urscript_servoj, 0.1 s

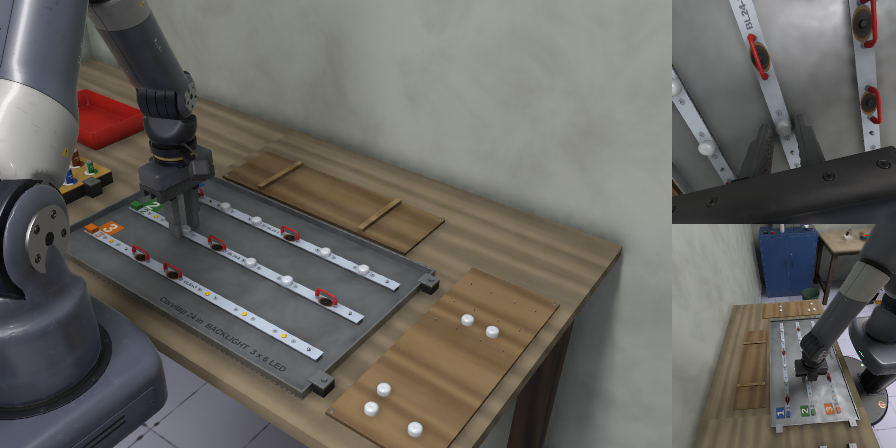R joints -24 45 102 0 33 -65, 420 163 18, 0 0 -100, -100 1 0, 26. Torso joints 532. Base. Camera -195 -599 640, 67 50 -55, 60 -80 1
servoj([-0.4241, 0.7869, 1.7819, 0.0012, 0.5689, -1.1386])
rq_move(195)
set_torso([0.532])
set_base([0.000, 0.000, 0.0000])

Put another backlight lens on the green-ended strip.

servoj([-0.4220, 0.7831, 1.7829, 0.0017, 0.5707, -1.1407])
rq_move(184)
set_base([0.000, 0.000, -0.0003])
